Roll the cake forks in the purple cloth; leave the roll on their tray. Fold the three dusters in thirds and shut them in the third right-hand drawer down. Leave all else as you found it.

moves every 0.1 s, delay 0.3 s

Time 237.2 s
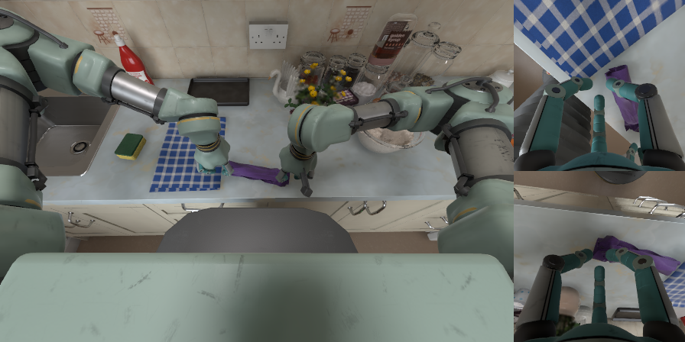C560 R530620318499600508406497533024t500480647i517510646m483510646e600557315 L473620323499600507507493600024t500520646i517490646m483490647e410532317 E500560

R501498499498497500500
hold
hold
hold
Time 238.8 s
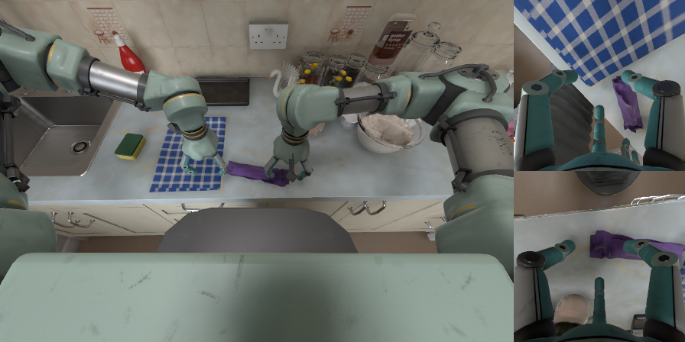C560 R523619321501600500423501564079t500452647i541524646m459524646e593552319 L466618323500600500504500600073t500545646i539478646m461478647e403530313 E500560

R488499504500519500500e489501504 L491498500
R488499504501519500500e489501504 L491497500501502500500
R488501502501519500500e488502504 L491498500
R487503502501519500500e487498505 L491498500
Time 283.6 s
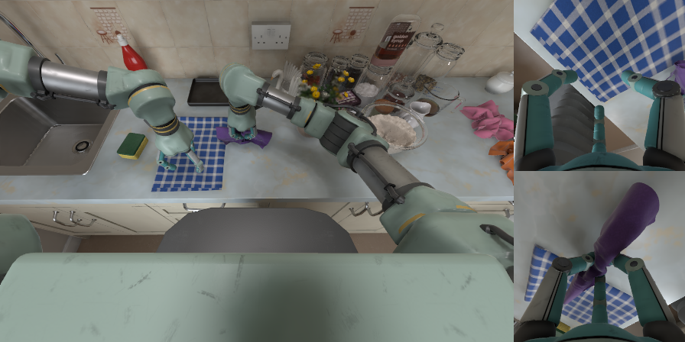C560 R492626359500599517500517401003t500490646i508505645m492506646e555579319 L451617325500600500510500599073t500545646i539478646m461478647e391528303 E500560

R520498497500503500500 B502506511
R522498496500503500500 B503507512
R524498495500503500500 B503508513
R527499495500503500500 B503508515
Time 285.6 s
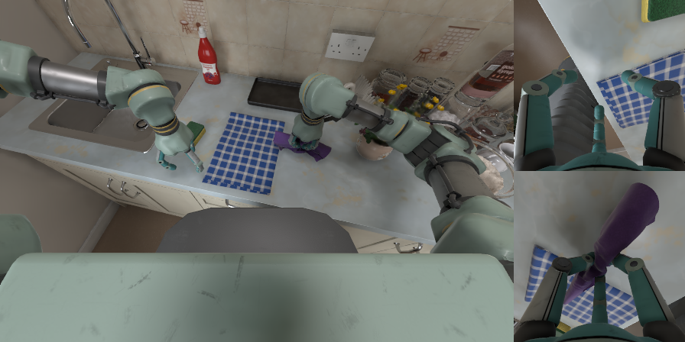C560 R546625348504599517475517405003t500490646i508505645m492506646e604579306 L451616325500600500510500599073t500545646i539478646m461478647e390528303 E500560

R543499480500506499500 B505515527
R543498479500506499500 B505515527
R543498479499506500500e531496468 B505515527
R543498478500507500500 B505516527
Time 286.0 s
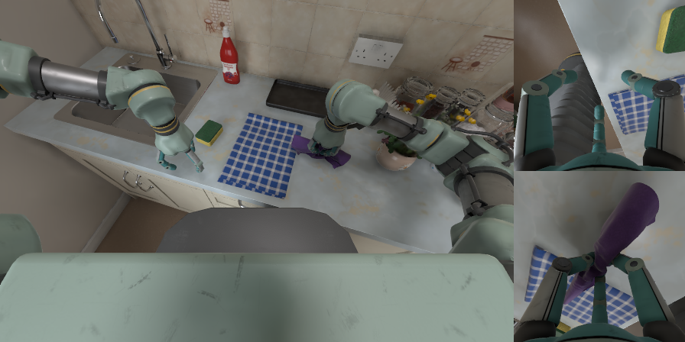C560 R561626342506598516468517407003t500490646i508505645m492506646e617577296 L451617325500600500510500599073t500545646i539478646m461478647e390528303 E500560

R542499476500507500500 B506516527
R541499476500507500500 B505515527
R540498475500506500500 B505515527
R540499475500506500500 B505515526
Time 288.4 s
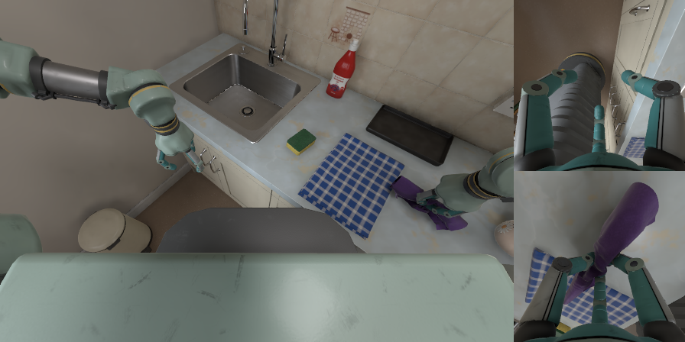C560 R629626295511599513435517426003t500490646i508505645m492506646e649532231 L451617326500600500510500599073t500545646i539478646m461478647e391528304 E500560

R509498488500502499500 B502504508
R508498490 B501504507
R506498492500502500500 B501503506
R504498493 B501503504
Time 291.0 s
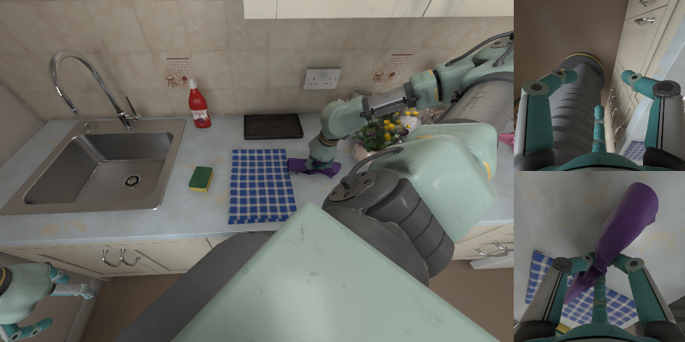C550 R549629364499599517508517402003t500490646i508505645m492506646e602528332 L398620251500600500433500574073t500545646i539478646m461478647e374532192 E452550

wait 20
R497496502501500500500
R493493506
R488489511502499500500
R484487514503499500500
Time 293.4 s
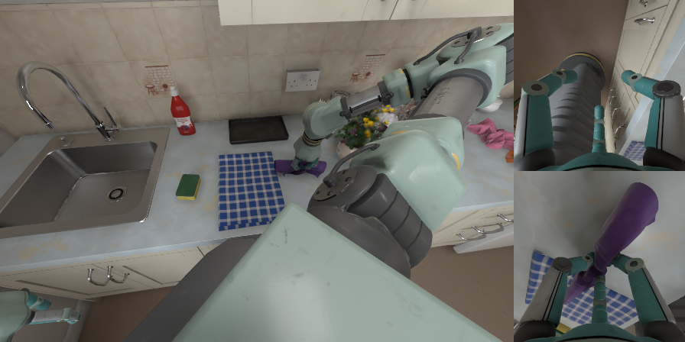C550 R544629366498599517511517402003t500490646i508505645m492506646e598529335 L397620248500600500430500572073t500545646i539478646m461478647e375532187 E450550

R481488517504499500500
R479490519504499500500
R479493520505499500500
R479495520505500500500
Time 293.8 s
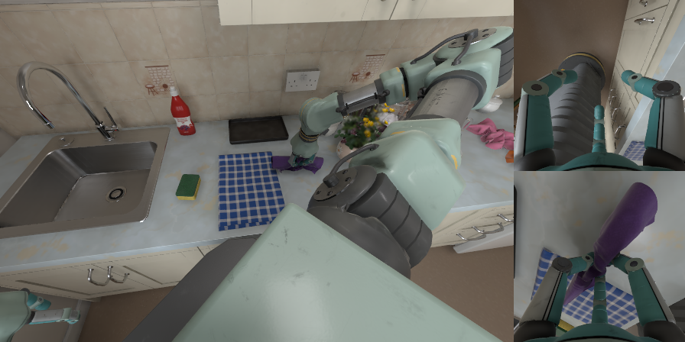C550 R540626370498598519512519403003t500490646i508505645m492506646e597531337 L397620248500600500430500572073t500545646i539478646m461478647e375532187 E450550

R479496520506500501500
R479496520505500501500
R479496520505500501500
R479497520505500500500
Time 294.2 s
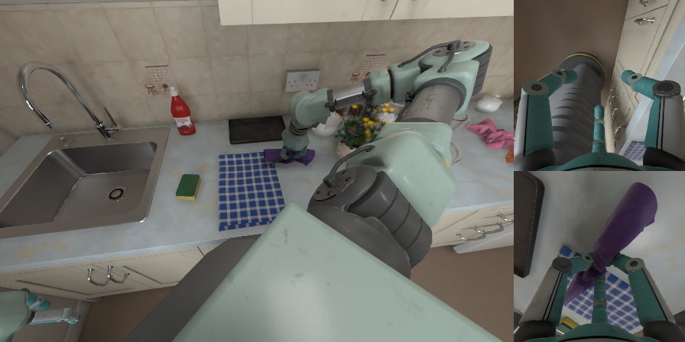C550 R532624378498597525512525404003t500490646i508505645m492506646e594538341 L397620248500600500430500572073t500545646i539478646m461478647e375532187 E450550

R478497520506500500500
R478497520506500500500
R478496520506500501500
R479497521505500501500
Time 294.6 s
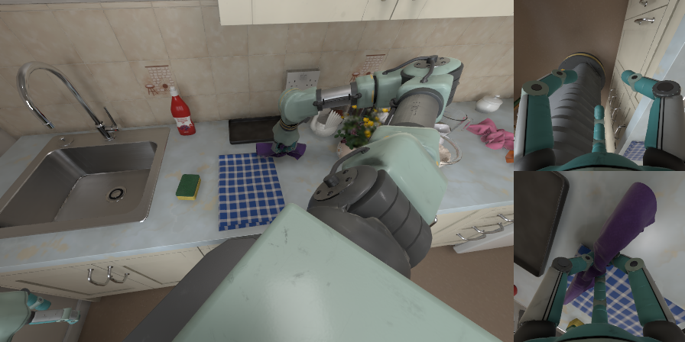C550 R525624385497595530512530405003t500490646i508505645m492506645e590546345 L397620248500600500430500572073t500545646i539478646m461478647e375532187 E450550

R482497522506500501500
R485498523506500500500
R487498525507500500500
R489499526507500500500
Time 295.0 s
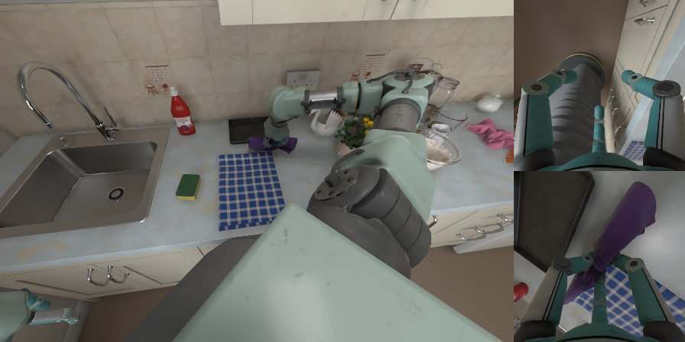C550 R517623394496593536512537408003t500490646i508505645m492506645e584554349 L397620248500600500430500572073t500545646i539478646m461478647e376532187 E450550

R490499527507500501500
R491499527507500501500
R491498528508500501500
R491499527508500501500
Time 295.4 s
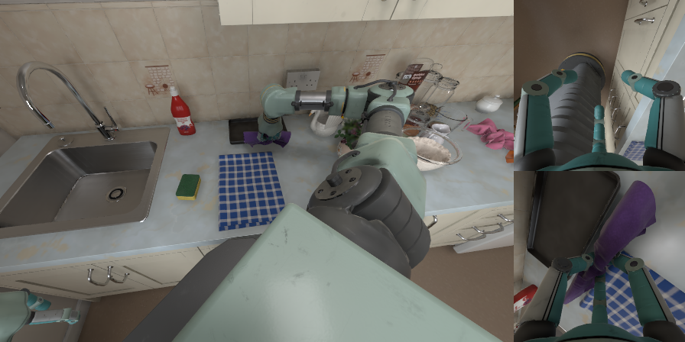C550 R513623402496590543512543410003t500490646i508505645m492506645e580560351 L397620248500600500430500572073t500545646i539478646m461478647e376532187 E450550

R491499527508500501500
R491499527507500501500
R491499528507500501500
R491499528508500500500
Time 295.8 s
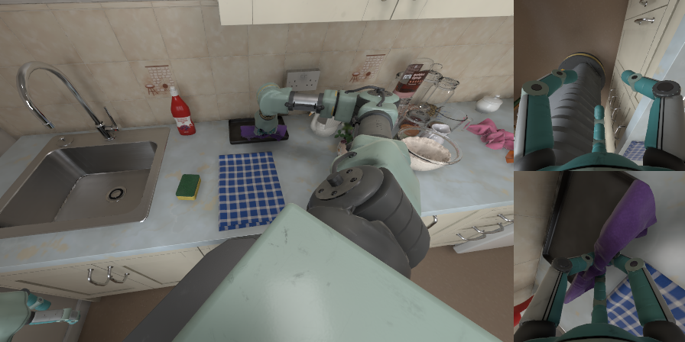C550 R510624413495586550511550414003t500490646i508505645m492506645e575565352 L397620248500600500430500572073t500545646i539478646m461478647e376532187 E450550

R491499527508500500500
R491499526508500500500
R493501527507500501500
R495504527507500501500
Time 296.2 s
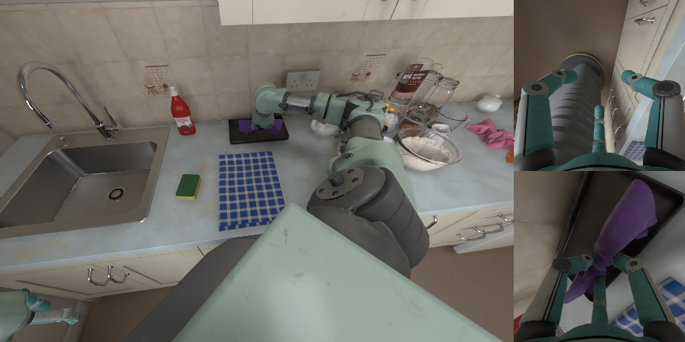C550 R507624423495582557511557419003t500490646i508505645m492506645e570569354 L397620248500600500430500572073t500545646i539478646m461478647e376532187 E450550

R497507527507500501500
R498508526508500501500
R499507522507500501500
R499504516505500500500
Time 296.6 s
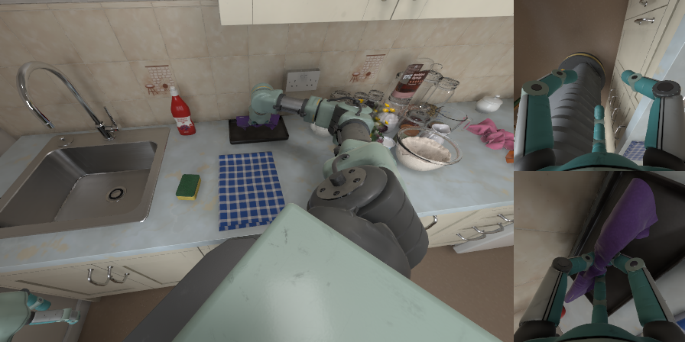C550 R504626435494576564510564424003t500490646i508505645m492506645e564574354 L397620248500600500430500572073t500545646i539478646m461478647e376532187 E450550

R499501509503500500500
hold
R500498499
hold
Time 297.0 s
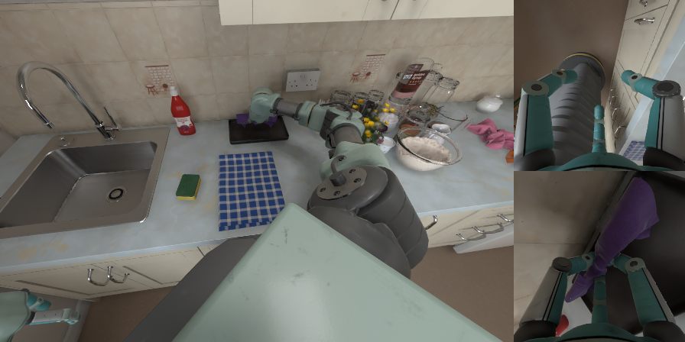C550 R504628441493572569510569428003t500490646i508505645m492506645e561577355 L397620248500600500430500572073t500545646i539478646m461478647e376532187 E450550

hold
hold
hold
R499498498
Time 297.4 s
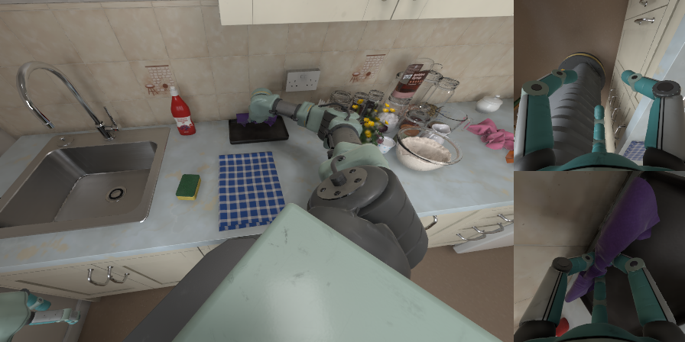C550 R503628442493572569510570429003t500490646i508505645m492506645e560577355 L397620248500600500430500572073t500545646i539478646m461478647e376532187 E450550

R498497497
hold
hold
hold
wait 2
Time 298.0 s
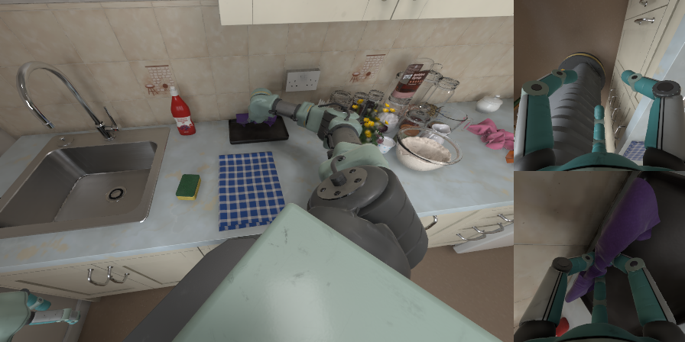C550 R503628442493572569510570429003t500490646i508505645m492506645e560577355 L397620248500600500430500572073t500545646i539478646m461478647e376532187 E450550

hold
R501499498
R501500498
R501502498
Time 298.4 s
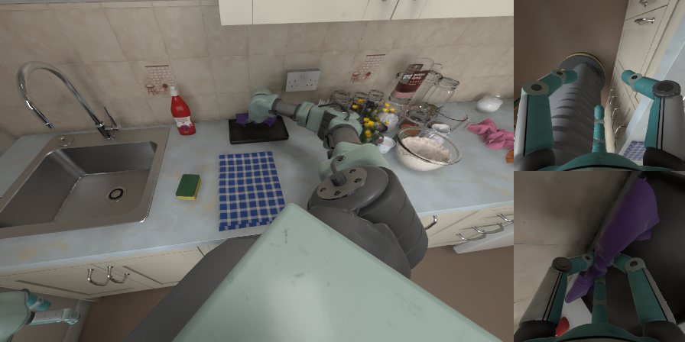C550 R503628442493572569510570429003t500490646i508505645m492506645e560577355 L397620248500600500430500572073t500545646i539478646m461478647e376532187 E450550

R501504498
R501505497
R501505497499500500500
R501504496
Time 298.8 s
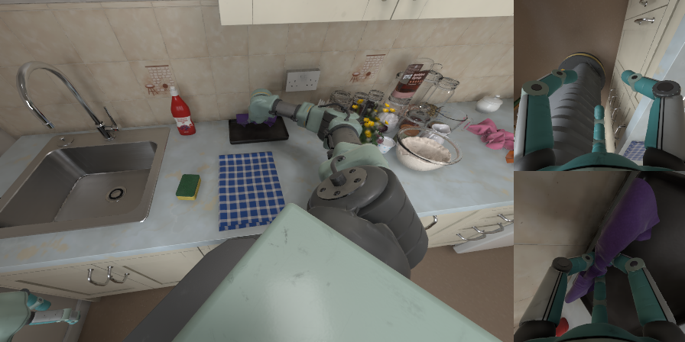C550 R503629442493572569510570429003t500490646i508505645m492506645e560577355 L397620248500600500430500572073t500545646i539478646m461478647e376532187 E450550

R501504495498500500500
R501503494498500500500
R501502494497500500500
R501502494
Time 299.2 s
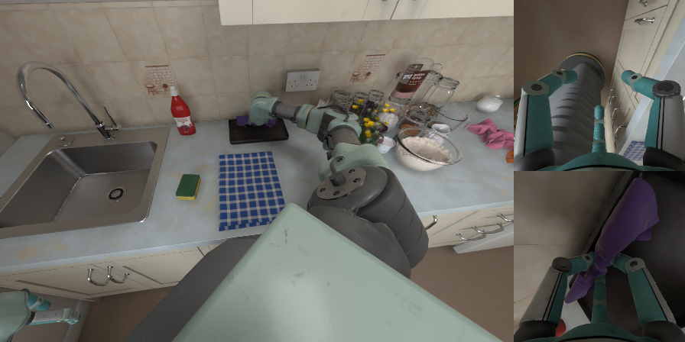C550 R503632441493573568510568428003t500490646i508505645m492506645e560578354 L397620248500600500430500572073t500545646i539478646m461478647e376532187 E450550

R501502493497500499500
R501503493496500499500
R501502493495500499500
R500502494493500500500
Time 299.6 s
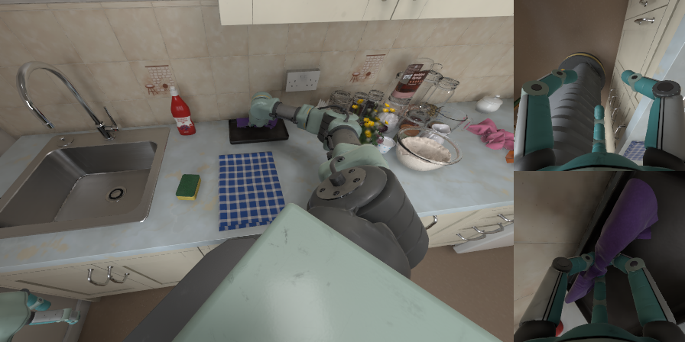C550 R504634439494575565510566425003t500490646i508505645m492506645e560578354 L397620248500600500430500572073t500545646i539478646m461478647e376532187 E450550

R500501493491500499500
R501500493489500499500
R501500493488500499500
R501500493487500499500
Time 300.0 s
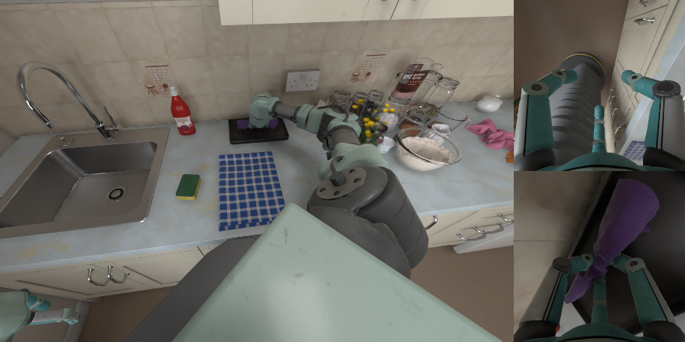C550 R504635437494580560510560421003t500490646i508505645m492506645e559578355 L397620248500600500430500572073t500545646i539478646m461478647e376532187 E450550

R500500493487500499500
R500499493486500499500
R501499494485500498500
R501499494484500498500
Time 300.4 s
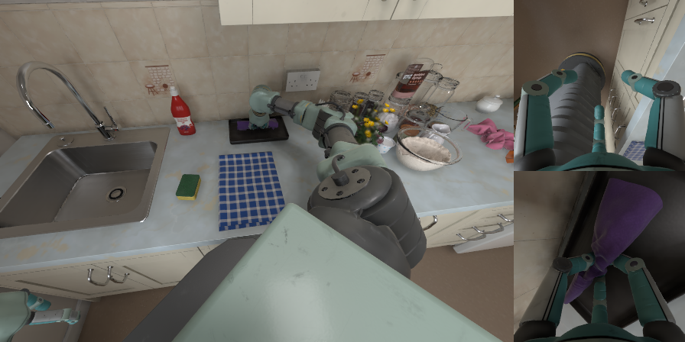C550 R504636435495589545511546412003t500490646i508505645m492506645e555577356 L397620248500600500430500572073t500545646i539478646m461478647e376532187 E450550

R501499494484500498500
R500499494484500498500
R500499494484500498500
R500499495486500499500
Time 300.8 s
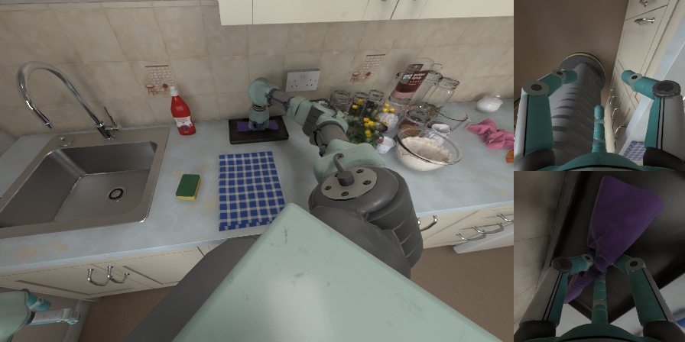C550 R504637433497595530512530405003t500490646i508505645m492506645e548575358 L397620248500600500430500572073t500545646i539478646m461478647e376532187 E450550

R500499495489500499500
R501498495
hold
hold
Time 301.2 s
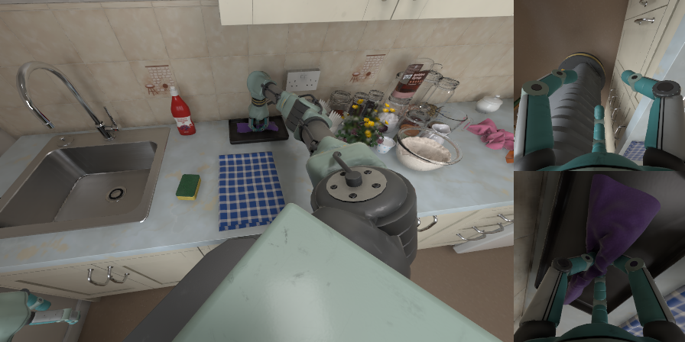C550 R504637432498599512512512401003t500490646i508505645m492506645e535572360 L397620248500600500430500572073t500545646i539478646m461478647e376532187 E450550

R501498497500500500500
hold
hold
hold
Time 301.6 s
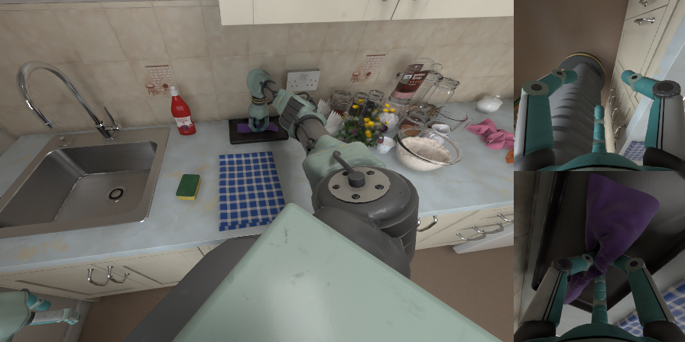C550 R505637431499599511512511401003t500490646i508505645m492506645e534572360 L398620248500600500430500572073t500545646i539478646m461478647e376532187 E450550

hold
hold
hold
hold
